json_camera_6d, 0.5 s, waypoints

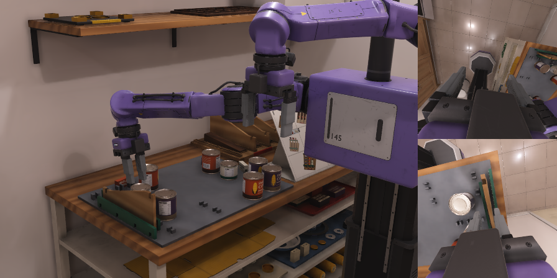R -209 111 1454, 14 98 17, -72 21 -66, 31. L 124 -29 1075, -1 95 31, -70 -23 68, 94. Base. Camera 1599, 1 -95 -31
{"right": {"position": [-0.209, 0.111, 1.454], "rotation": [0.677, 0.031, -0.735, -0.723, 0.212, -0.657], "gripper": 0.031}, "left": {"position": [0.124, -0.029, 1.075], "rotation": [-0.717, 0.211, -0.664, -0.697, -0.233, 0.678], "gripper": 0.094}, "base": [0.000, 0.000, 0.000]}

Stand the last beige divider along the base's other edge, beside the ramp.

{"right": {"position": [-0.207, 0.112, 1.447], "rotation": [0.683, 0.030, -0.729, -0.717, 0.215, -0.663], "gripper": 0.031}, "left": {"position": [0.122, -0.028, 1.074], "rotation": [-0.717, 0.213, -0.664, -0.697, -0.233, 0.678], "gripper": 0.094}, "base": [0.000, 0.000, 0.002]}
